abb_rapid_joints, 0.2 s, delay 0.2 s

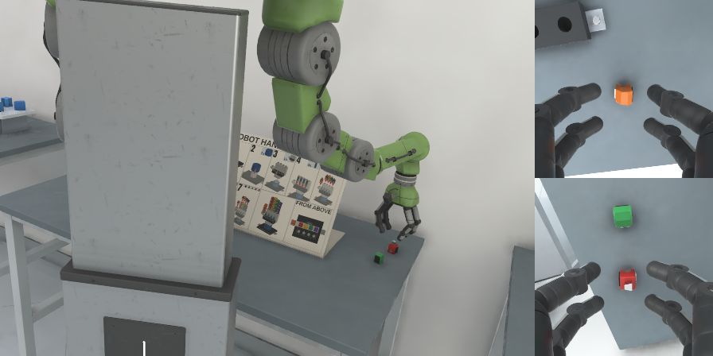R joints 39 18 34 40 144 111 53, 472 -521 843, 0 0 -100, 62 78 0, 42, tips 19 -29 146, 18 29 147, -18 28 147, -18 -29 146. L joints 16 1 61 25 33 -104 73, 533 325 840, 1 0 -100, -55 -83 0, 42, tips 18 29 146, 18 -29 146, -18 -29 146, -18 28 146. Torso joints 773. Base. Camera -805 -215 1442, 93 6 -35, 9 -99 9
T_ROB_R: MoveAbsJ [39.3,17.6,33.5,40.2,143.7,111.2,53.0], vmax, fine, tool0;
T_ROB_R: g_MoveTo 41.7;
T_ROB_R: Set_thumb [18.8,-28.7,146.5];
T_ROB_R: Set_index [18.4,28.9,146.6];
T_ROB_R: Set_middle [-18.4,28.4,146.7];
T_ROB_R: Set_ring [-18.4,-28.5,146.2];
T_ROB_L: MoveAbsJ [15.7,1.3,60.7,24.8,33.1,-104.4,73.5], vmax, fine, tool0;
T_ROB_L: g_MoveTo 42.0;
T_ROB_L: Set_thumb [18.4,28.9,146.5];
T_ROB_L: Set_index [18.4,-29.2,146.3];
T_ROB_L: Set_middle [-18.4,-28.6,146.4];
T_ROB_L: Set_ring [-18.4,28.4,146.1];
Set_torso [772.7];
Set_base [0.0,0.0,0.0];

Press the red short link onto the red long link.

T_ROB_R: MoveAbsJ [39.3,17.5,33.6,40.3,143.6,111.3,53.0], vmax, fine, tool0;
T_ROB_R: g_MoveTo 41.3;
T_ROB_R: Set_thumb [18.8,-28.4,146.5];
T_ROB_R: Set_index [18.4,28.8,146.6];
T_ROB_R: Set_middle [-18.4,28.0,146.3];
T_ROB_R: Set_ring [-18.4,-28.8,146.3];
T_ROB_L: MoveAbsJ [15.6,1.3,60.7,24.8,33.1,-104.5,73.5], vmax, fine, tool0;
T_ROB_L: g_MoveTo 42.6;
T_ROB_L: Set_thumb [18.4,29.4,146.4];
T_ROB_L: Set_index [18.4,-29.3,146.2];
T_ROB_L: Set_middle [-18.4,-28.7,146.4];
T_ROB_L: Set_ring [-18.4,28.6,146.1];
Set_base [0.7,-0.3,0.0];
